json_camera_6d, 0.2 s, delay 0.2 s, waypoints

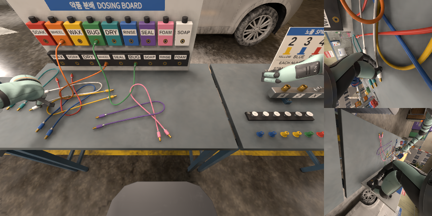R 347 -111 394, 1 -30 95, -94 31 11, 0, tips 15 31 90, 16 48 92, 5 37 63. L -609 -2 590, -57 73 39, 27 61 -74, 1, tips 19 -49 98, 13 -64 96, 1 -61 110. Base. Head 0 45. Camera 1330, 0 -59 -81
{"right": {"position": [0.347, -0.111, 0.394], "rotation": [0.327, 0.904, 0.277, -0.945, 0.309, 0.108], "gripper": 0.000, "thumb": [0.015, 0.031, 0.090], "index": [0.016, 0.048, 0.092], "middle": [0.005, 0.037, 0.063]}, "left": {"position": [-0.609, -0.002, 0.590], "rotation": [0.777, 0.312, 0.546, 0.274, 0.613, -0.741], "gripper": 0.001, "thumb": [0.019, -0.049, 0.098], "index": [0.013, -0.064, 0.096], "middle": [0.001, -0.061, 0.110]}, "base": [0.000, 0.000, 0.000], "head": [0.000, 0.785]}

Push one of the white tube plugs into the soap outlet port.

{"right": {"position": [0.348, -0.111, 0.394], "rotation": [0.327, 0.904, 0.277, -0.945, 0.309, 0.108], "gripper": 0.000, "thumb": [0.015, 0.031, 0.090], "index": [0.015, 0.048, 0.092], "middle": [0.005, 0.037, 0.063]}, "left": {"position": [-0.609, -0.005, 0.586], "rotation": [0.778, 0.320, 0.541, 0.270, 0.607, -0.747], "gripper": 0.000, "thumb": [0.016, -0.064, 0.087], "index": [0.014, -0.057, 0.095], "middle": [0.003, -0.052, 0.108]}, "base": [0.000, 0.000, 0.000], "head": [-0.003, 0.785]}
